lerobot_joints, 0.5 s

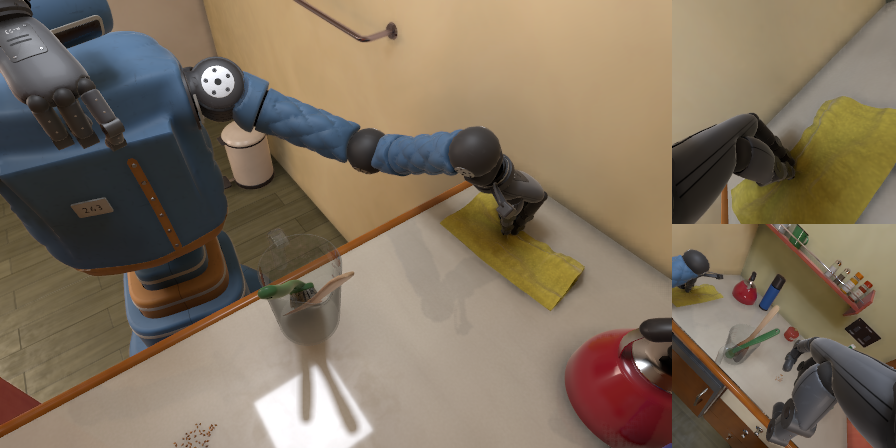R joints 146 6 -75 88 -80 94 -112, 409 80 315, 0 0 -100, 94 35 0, 28, tips 17 16 108, 27 77 109, 6 44 75, -13 40 66. L joints 57 52 -4 80 6 -113 61, 532 661 18, 0 2 -100, -4 -100 -2, 0, tips 16 -38 125, 24 -50 125, 6 -52 125, -13 -48 121. Torso joints 232. Camera 897 199 602, -64 22 -74, 38 92 -5
{"right_j1.pos": 145.8, "right_j2.pos": 5.6, "right_j3.pos": -74.6, "right_j4.pos": 87.9, "right_j5.pos": -80.2, "right_j6.pos": 94.4, "right_j7.pos": -111.6, "right_grip.pos": 29, "right_thumb_x.pos": 17.4, "right_thumb_y.pos": 15.6, "right_thumb_z.pos": 107.9, "right_index_x.pos": 26.7, "right_index_y.pos": 76.9, "right_index_z.pos": 108.5, "right_middle_x.pos": 5.6, "right_middle_y.pos": 44.0, "right_middle_z.pos": 74.6, "right_ring_x.pos": -13.1, "right_ring_y.pos": 40.0, "right_ring_z.pos": 66.3, "left_j1.pos": 57.1, "left_j2.pos": 51.6, "left_j3.pos": -4.5, "left_j4.pos": 80.0, "left_j5.pos": 6.2, "left_j6.pos": -112.5, "left_j7.pos": 60.5, "left_grip.pos": 0, "left_thumb_x.pos": 16.2, "left_thumb_y.pos": -38.4, "left_thumb_z.pos": 125.0, "left_index_x.pos": 23.7, "left_index_y.pos": -49.6, "left_index_z.pos": 124.6, "left_middle_x.pos": 5.6, "left_middle_y.pos": -52.0, "left_middle_z.pos": 125.4, "left_ring_x.pos": -12.6, "left_ring_y.pos": -47.8, "left_ring_z.pos": 120.6, "t1.pos": 231.8}

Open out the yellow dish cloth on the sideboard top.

{"right_j1.pos": 145.9, "right_j2.pos": 5.7, "right_j3.pos": -74.6, "right_j4.pos": 88.0, "right_j5.pos": -80.1, "right_j6.pos": 94.4, "right_j7.pos": -111.6, "right_grip.pos": 30, "right_thumb_x.pos": 17.4, "right_thumb_y.pos": 15.7, "right_thumb_z.pos": 107.9, "right_index_x.pos": 26.6, "right_index_y.pos": 77.2, "right_index_z.pos": 108.6, "right_middle_x.pos": 5.6, "right_middle_y.pos": 43.7, "right_middle_z.pos": 74.2, "right_ring_x.pos": -13.4, "right_ring_y.pos": 40.7, "right_ring_z.pos": 65.6, "left_j1.pos": 59.2, "left_j2.pos": 51.4, "left_j3.pos": -5.4, "left_j4.pos": 80.9, "left_j5.pos": 6.1, "left_j6.pos": -114.5, "left_j7.pos": 59.2, "left_grip.pos": 0, "left_thumb_x.pos": 18.3, "left_thumb_y.pos": -55.1, "left_thumb_z.pos": 120.1, "left_index_x.pos": 22.7, "left_index_y.pos": -41.4, "left_index_z.pos": 121.7, "left_middle_x.pos": 5.6, "left_middle_y.pos": -46.1, "left_middle_z.pos": 122.8, "left_ring_x.pos": -12.6, "left_ring_y.pos": -48.1, "left_ring_z.pos": 120.5, "t1.pos": 231.8}
